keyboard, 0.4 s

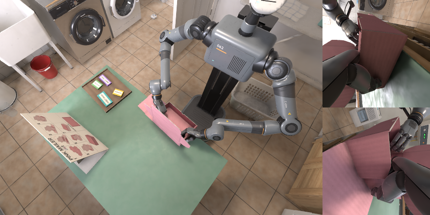R -37 1102 448, -40 81 -44, 73 -1 -69, 0, tips 14 38 123, 24 51 125, 6 53 124, -13 53 121. L 141 1089 281, -51 74 -44, 70 5 -71, 4, tips 16 -41 123, 25 -61 124, 6 -62 125, -14 -63 121. Base. Camera 1124, -1 91 42, 100 1 0

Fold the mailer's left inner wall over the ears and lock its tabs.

L> d1 f6 s1 k4 j4 x4 thumb -2 4 1 index 1 -4 2 middle 0 -1 0 ring 0 -1 0
